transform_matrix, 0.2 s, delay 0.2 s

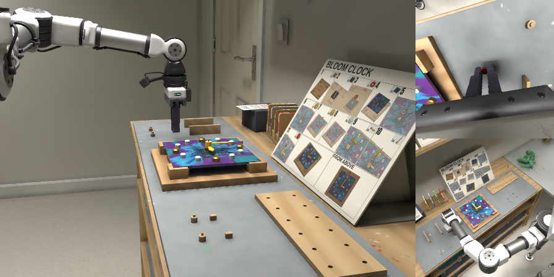R 772 123 883, 0 0 -100, 49 87 0, 12. Base. Camera 42 -823 1182, 65 71 -27, 74 -67 0
matrix: -0.871 0.491 0.002 0.772 0.491 0.871 0.003 0.123 -0.001 0.003 -1.000 0.883; gripper: 0.012
base: 0.000 0.000 0.000

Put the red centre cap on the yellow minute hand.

matrix: -0.870 0.492 0.001 0.741 0.492 0.870 0.002 0.020 0.000 0.002 -1.000 0.909; gripper: 0.000
